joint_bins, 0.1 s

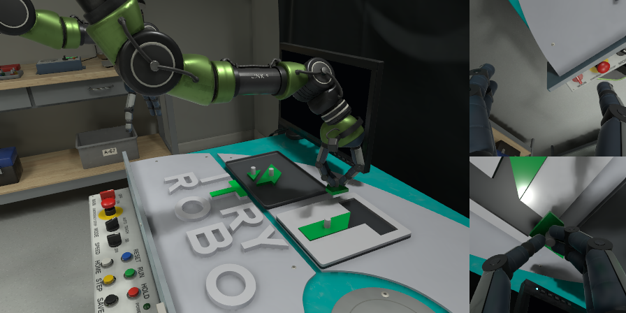R joints 46 21 62 -34 -59 -120, 428 -657 65, 0 0 -100, 8 100 0, 4, tips 0 -11 144, 12 10 145, -12 11 147. L joints -29 42 39 20 -116 32, 545 -77 134, 0 0 -100, -100 0 0, 126, tips 0 75 145, 12 -74 147, -12 -74 147. Torso joints 769. Camera -307 -676 459, 85 31 -42, 32 -95 -5

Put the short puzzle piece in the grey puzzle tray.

118 128 127 125 123 137 6 128 128 128 128 128 128 128 128 128 128 128 128 128 128 128 255 128 128 128 128 128 128 128 128 128 128
